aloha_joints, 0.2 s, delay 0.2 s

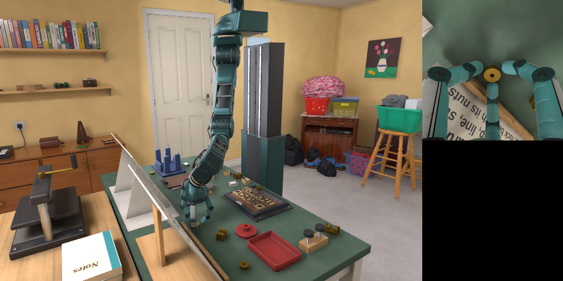R joints -52 30 55 -36 -102 -67, 393 303 20, 0 0 -100, -46 89 0, 33, tips 0 -25 152, 21 12 152, -22 12 152. Torso joints 792. Base. Camera 695 1041 526, -43 -86 -26, -89 45 -3
[-0.915, 0.528, 0.954, -0.634, -1.772, -1.170, 0.22, 0.000, -0.025, 0.152, 0.021, 0.012, 0.152, -0.022, 0.012, 0.152, 0.792, 0.000, 0.000, 0.000]

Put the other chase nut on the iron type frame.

[-0.912, 0.555, 1.113, -0.741, -1.901, -1.317, 0.25, 0.000, -0.027, 0.152, 0.023, 0.013, 0.152, -0.024, 0.013, 0.152, 0.792, 0.000, 0.000, 0.000]
